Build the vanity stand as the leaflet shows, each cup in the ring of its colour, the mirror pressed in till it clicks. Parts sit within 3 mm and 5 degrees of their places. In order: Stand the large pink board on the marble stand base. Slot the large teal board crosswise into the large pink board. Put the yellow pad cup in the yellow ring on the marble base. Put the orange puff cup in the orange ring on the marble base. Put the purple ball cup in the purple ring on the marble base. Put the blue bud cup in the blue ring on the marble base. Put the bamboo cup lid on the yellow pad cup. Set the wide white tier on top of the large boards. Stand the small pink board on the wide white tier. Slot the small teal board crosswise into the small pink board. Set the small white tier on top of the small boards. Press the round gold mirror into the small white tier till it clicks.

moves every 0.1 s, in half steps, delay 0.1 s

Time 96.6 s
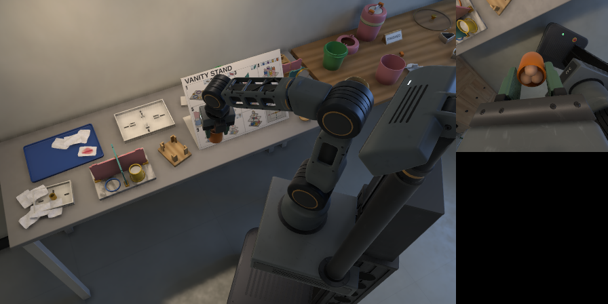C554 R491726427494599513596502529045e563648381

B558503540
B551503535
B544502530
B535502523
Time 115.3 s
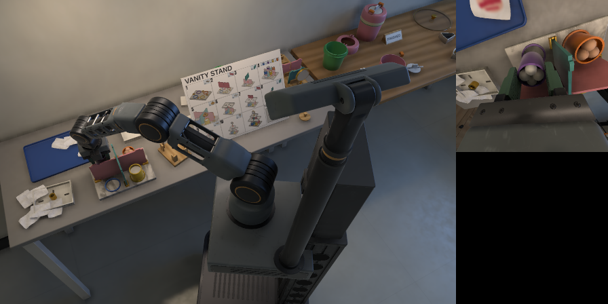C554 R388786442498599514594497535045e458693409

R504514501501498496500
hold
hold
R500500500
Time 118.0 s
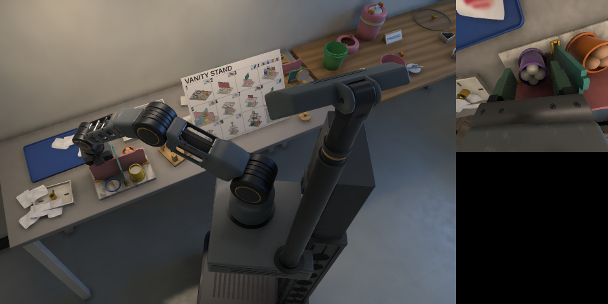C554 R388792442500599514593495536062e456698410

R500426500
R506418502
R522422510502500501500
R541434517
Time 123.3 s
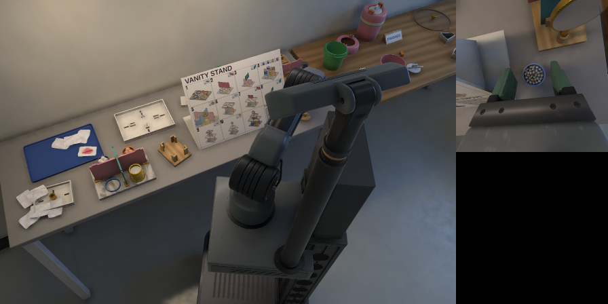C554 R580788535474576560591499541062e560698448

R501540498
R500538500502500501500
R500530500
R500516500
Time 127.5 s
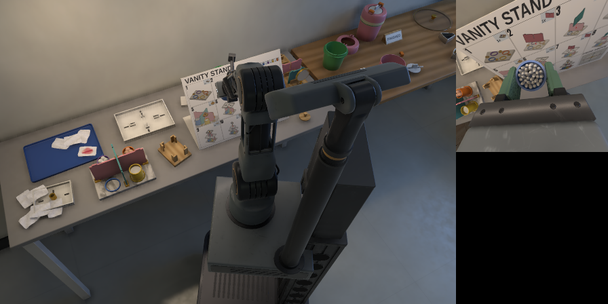C554 R503743489484575565597500524045e522649395

R479502488
R479502488500498500500
R479500488
R478500490
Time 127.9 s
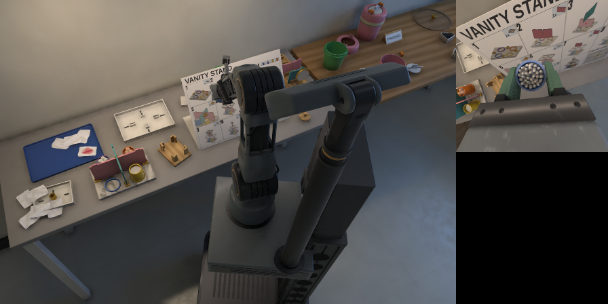C554 R499743487484575565597500525045e522649394

R466502481
R436504464498496499500
R412504451498494499500
R401504445498494499500
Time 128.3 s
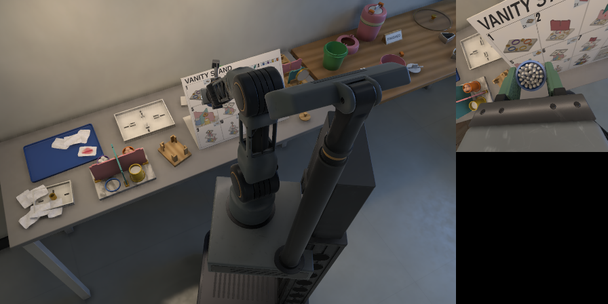C554 R488744481483575564597500526045e521649393

R402504443499494502500
R403504444499492502500
R402504443
R401504445500494500500
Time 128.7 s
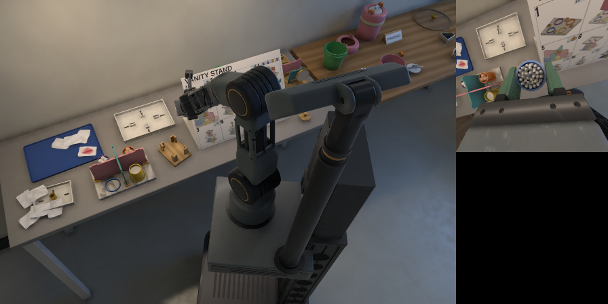C554 R467744469480575563595500530045e518649392

R401506445
R401506445499496502500
R403508444
R403512444
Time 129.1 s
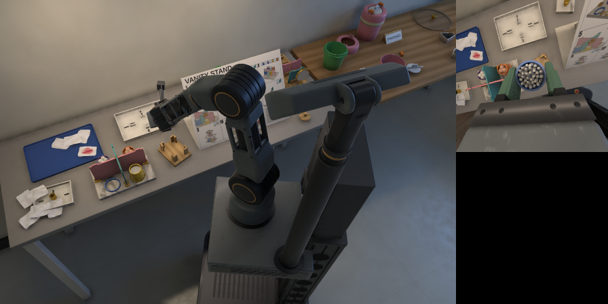C554 R445746456478575562594500533045e510650394

R403516444
R403522444
R408526443500500500500
R408534443500502500500
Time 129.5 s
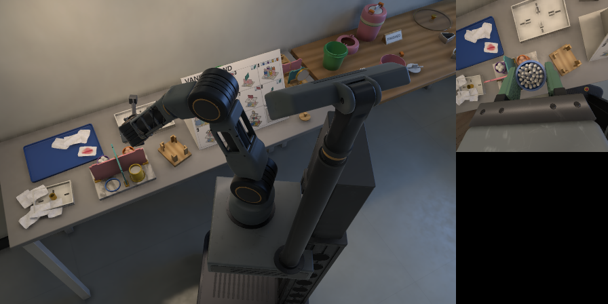C554 R424750444478575562594500533045e496654394

R412542444
R418552445
R427562448499502502500
R438572454
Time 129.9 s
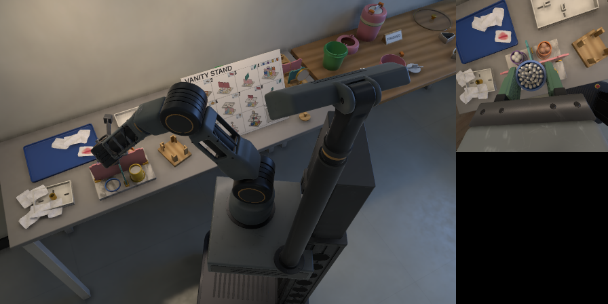C554 R406760432479575562595500532045e479663392

R452584461500502500500
R471592475499504497500
R486590486499504497500
R496578494499502497500
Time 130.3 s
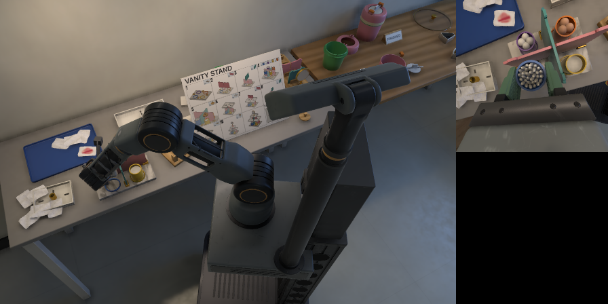C554 R397778424482576563596499528045e464677389

R503558499501502496500
R506534502504500495500
R506518502
R504506501501500498500
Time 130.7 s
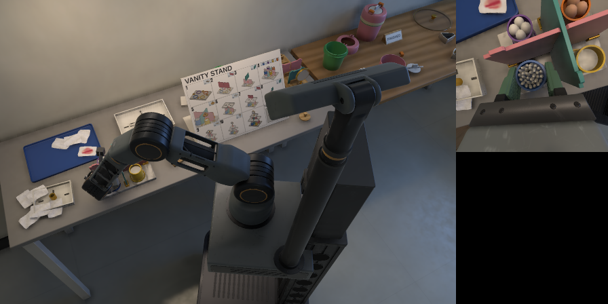C554 R397789424485575564596496528045e457686389

hold
hold
R500500500
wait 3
R501502498
R501508498
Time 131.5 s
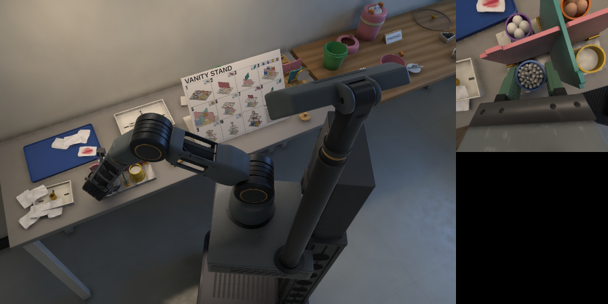C554 R397790424485575564596496528045e457686389

R503512497
R503510497
R503510499
R500512500
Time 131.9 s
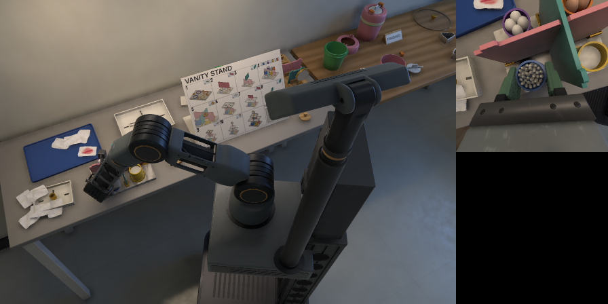C554 R398792424485575564596496528045e456687388

R500512500
R500510500
R500510500
hold
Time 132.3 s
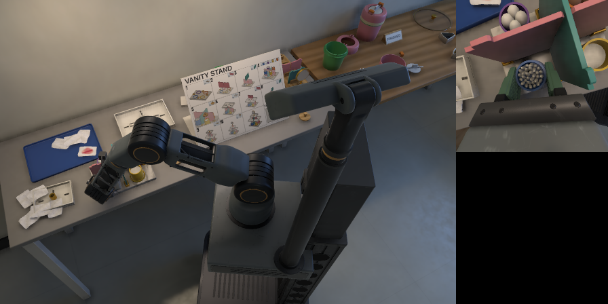C554 R398794424485575564596495528045e455689388

R500502500
R500500500
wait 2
R500500500501500498512
hold
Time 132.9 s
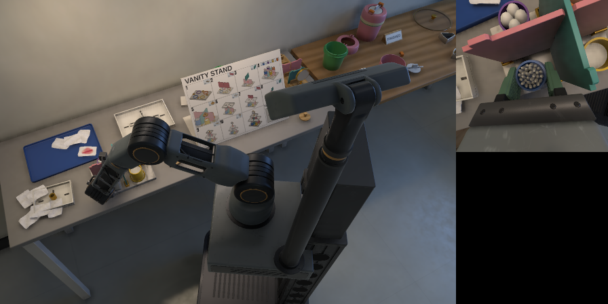C554 R398795424485575564596496528045e455689388

hold
hold
hold
hold
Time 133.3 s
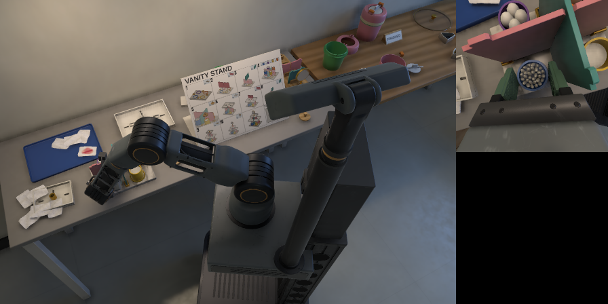C554 R398795424486575564596495528057e455690388

R500488500
R500464500
R500438500
R499416502
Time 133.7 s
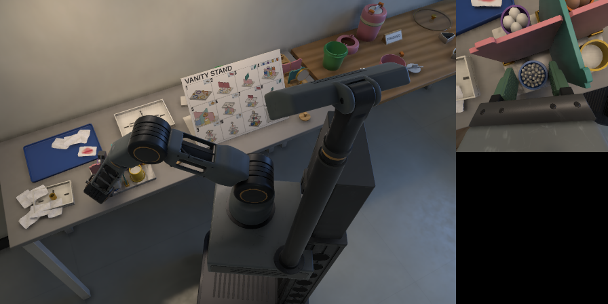C554 R398791424486575564596495528057e456687388

R499406502
R500404500
R519418513500502500500
R550442537501504498500
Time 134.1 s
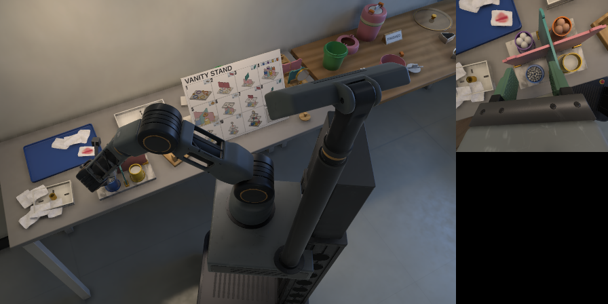C554 R398772424485575564596495528057e465675388

R577464558501506498500
R588482562500506500500
R594494562501506503500
R594502562501504504500
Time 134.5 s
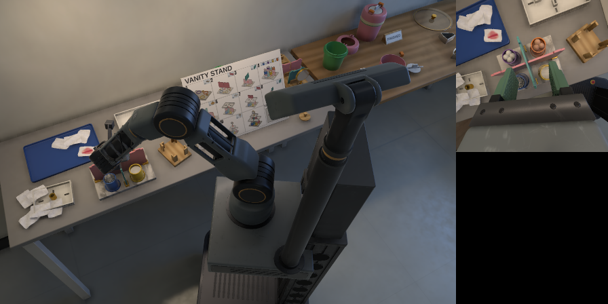C554 R412763434488575565597495524057e476665392

R594506562501504504500
R593510560501504504500
R594512558499504504500
R596512558497504503500
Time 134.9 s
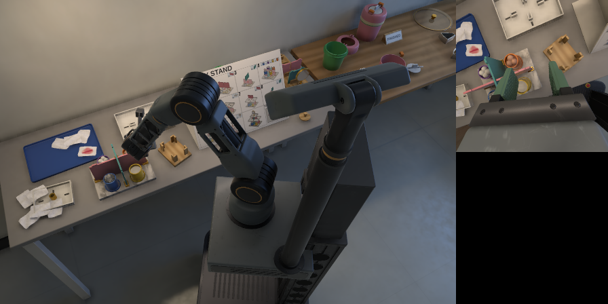C554 R433764447487574565598498522057e487659398

R596512558497504503500
R596514558497506503500
R595514556496506501500
R595512556494506498500
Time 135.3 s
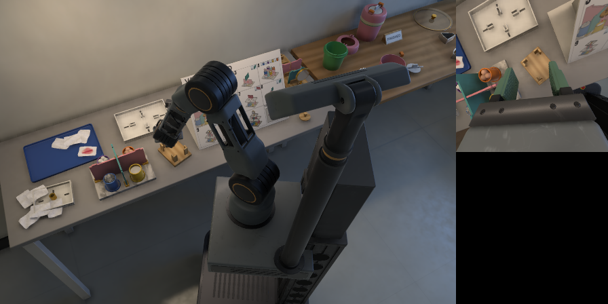C554 R454767460487576564598501519057e495656404

R599512555492508497500
R600512553492508497500
R600510551491508497500
R604510548491508495500
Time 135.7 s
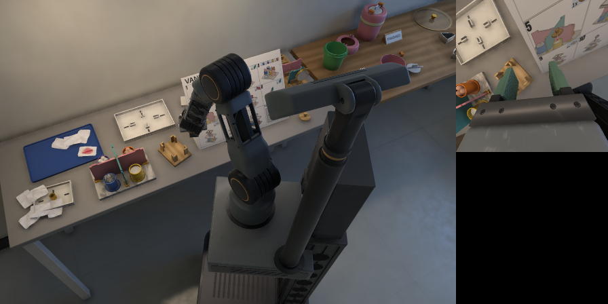C554 R475770472491579560599501514057e504656411

R602510546491508495500
R603510544489508494500
R606508543488506491500
R605510540488504493500
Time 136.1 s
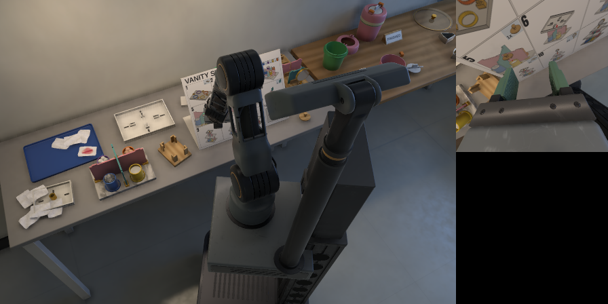C554 R498772482497584554600498508057e513656417

R591508535491504495500
R569508527494502498500
R553506519494500498500
R549506518494500498500
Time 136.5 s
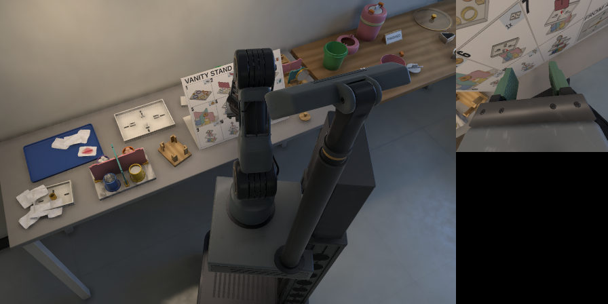C554 R518774490501588548600496506057e521658422

R546506519
R543506518498500499500
R538506514498498499500
R538506514496498499500
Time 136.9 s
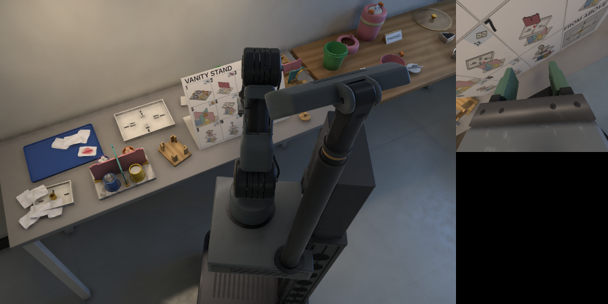C554 R528775493502589545600495506057e525659425

R538504514
R538504514497498501500
R556508521497496503500
R582514532499494504500
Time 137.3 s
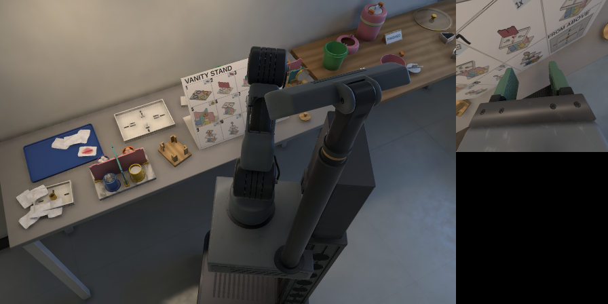C554 R536776496501590543600495508057e530661428

R599520538502492505500
R603520540506490506500
R603520540511490506500
R603522540513490505500
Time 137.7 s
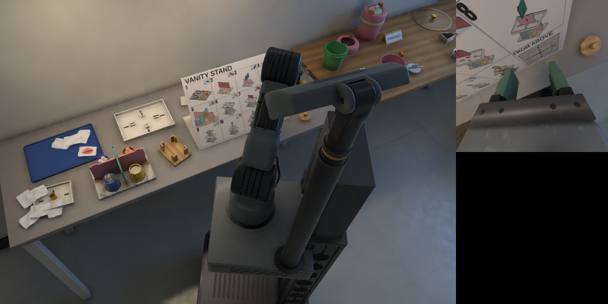C554 R556780504495590544599499514057e541668434

R599524538516490504500
R597524537518492502500
R584522533520494503500
R567518527518494502500
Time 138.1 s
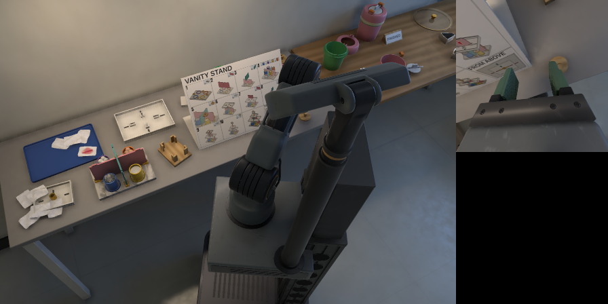C554 R578785512488584553598500521057e555679438

R544514520513496500500
R526508511509498499500
R511504506
R502502501503500499500
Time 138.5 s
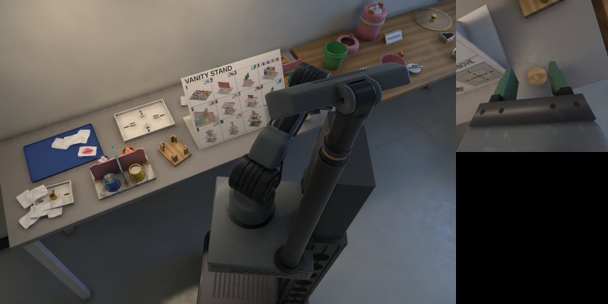C554 R588788517485578561597499524057e563687440

hold
hold
R500498500
hold
hold
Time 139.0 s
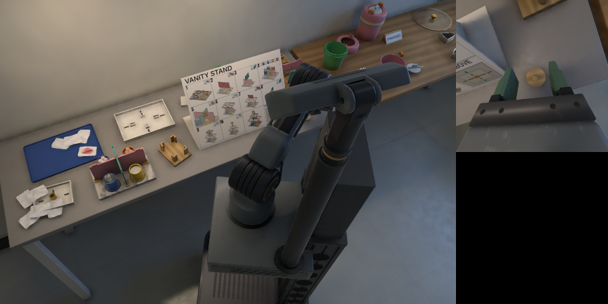C554 R589788517486577562597498524057e563687440

R501518498499500502479
R501534498
R501544498
R501544498
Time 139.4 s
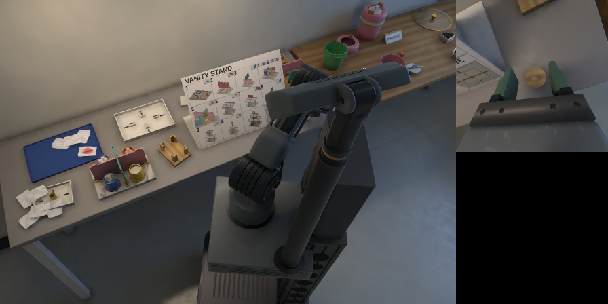C554 R589793517485577562597499524053e564689441

R501532498
R500518500
R500508500
hold
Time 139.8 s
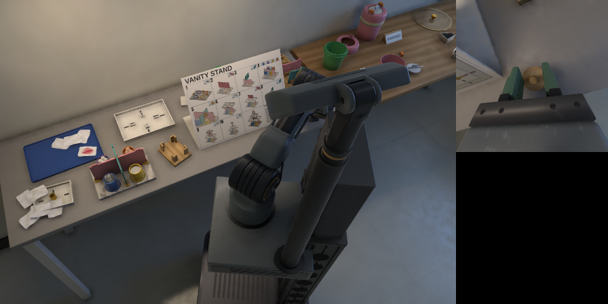C554 R589799516485577562597499524036e566694443

hold
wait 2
R500498500500500500464
hold
R500500500
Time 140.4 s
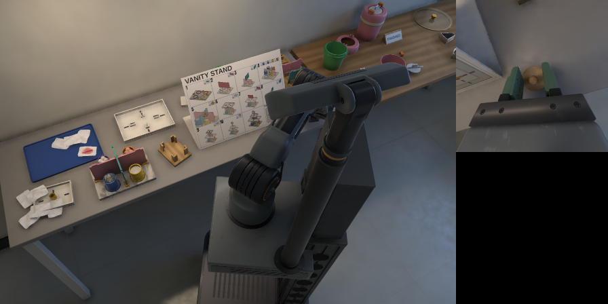C554 R589799516485577562597499524036e566695443

hold
hold
hold
hold
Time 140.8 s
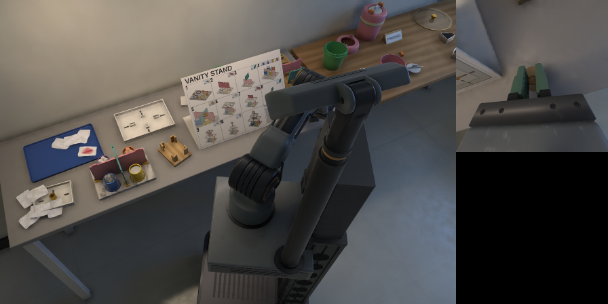C554 R589799516485577562597499524015e566695443

hold
R500490500
R500476500
R492456497500498500500
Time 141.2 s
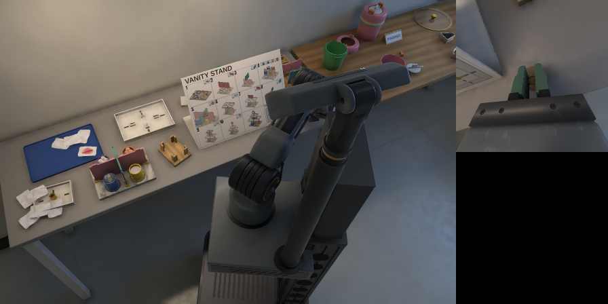C554 R589798516485577562597499524014e566694443

R480436491500496500500
R456434480500490500500
R429450468499482502500
R409472458499476502500
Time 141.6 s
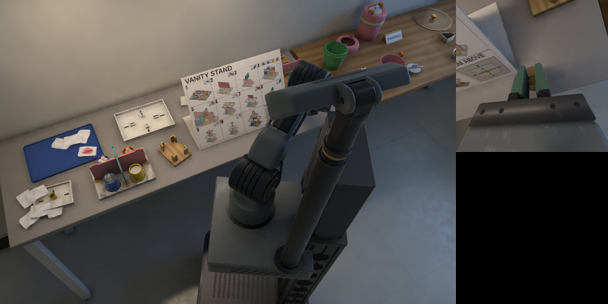C554 R582785513482577561596499529014e561684439

R400486453500474500500
R396494452500474500500
R396496452499472502500
R396496452499472502500
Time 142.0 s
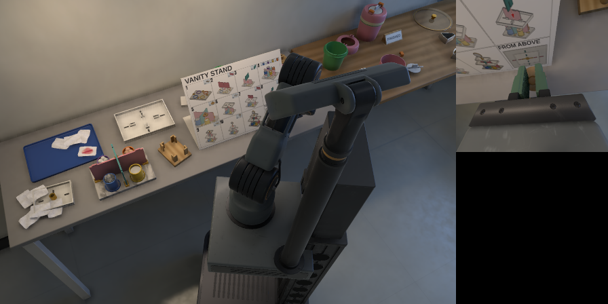C554 R561782503471577556589499546014e553674435

R396496452500474500500
R396496452500474500500
R397496450499472502500
R399496450499474502500
